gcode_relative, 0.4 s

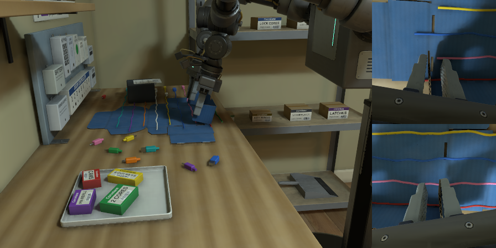R 541 -169 52, 28 11 -95, 37 -93 0, 22. L 512 17 54, 31 -1 -95, -6 -100 -1, 22. Base. Camera 487 1054 371, 6 -94 -33, -100 -5 -2

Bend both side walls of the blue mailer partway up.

T1 G91 G1 X3.3 Y-21.6 Z39.2 A0.5 B6.1 C-22.7 S35.9
T2 G91 G1 X-2.9 Y22.0 Z39.1 A-2.1 B5.3 C22.8 S36.2
